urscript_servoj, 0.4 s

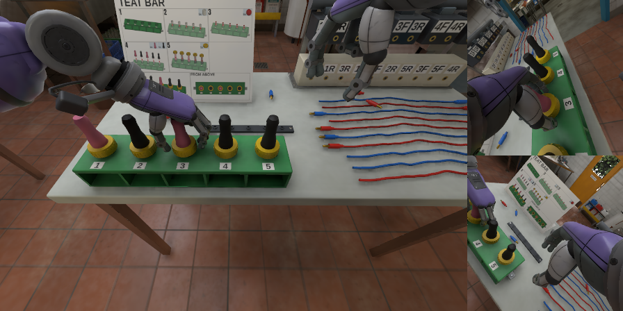R joints 116 50 -43 125 80 -102 44, 465 -151 1036, 0 0 -100, 93 37 0, 59, tips 15 10 124, 24 84 125, 6 84 125, -10 40 66. L joints 133 57 -96 116 107 -54 -22, 466 106 892, 0 1 -100, -24 97 1, 56, tips 15 -11 124, 24 -82 125, 7 -82 125, -10 -40 65. Torso joints 298. Base. Head 0 50. Camera 196 0 1174, 64 0 -77, 0 -100 0
servoj([2.0239, 0.8789, -0.7436, 2.1745, 1.3967, -1.7783, 0.7621]) # right
rq_move(97) # right
set_thumb([0.015, 0.010, 0.124]) # right
set_index([0.024, 0.084, 0.125]) # right
set_middle([0.006, 0.084, 0.125]) # right
set_ring([-0.010, 0.040, 0.066]) # right
servoj([2.3285, 0.9982, -1.6796, 2.0233, 1.8730, -0.9512, -0.3791]) # left
rq_move(106) # left
set_thumb([0.015, -0.011, 0.124]) # left
set_index([0.024, -0.082, 0.125]) # left
set_middle([0.007, -0.082, 0.125]) # left
set_ring([-0.010, -0.040, 0.065]) # left
set_torso([0.298])
set_base([0.000, 0.000, 0.0000])
set_head([0.0005, 0.8739])

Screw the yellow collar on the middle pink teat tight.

servoj([2.0355, 0.8747, -0.7404, 2.1693, 1.4024, -1.7865, 0.7622]) # right
rq_move(96) # right
set_ring([-0.010, 0.041, 0.065]) # right
servoj([2.4491, 1.0015, -1.7734, 2.2930, 1.2347, -1.0275, 0.8320]) # left
set_thumb([0.015, -0.010, 0.124]) # left
set_middle([0.007, -0.081, 0.125]) # left
set_ring([-0.010, -0.040, 0.066]) # left
set_torso([0.294])
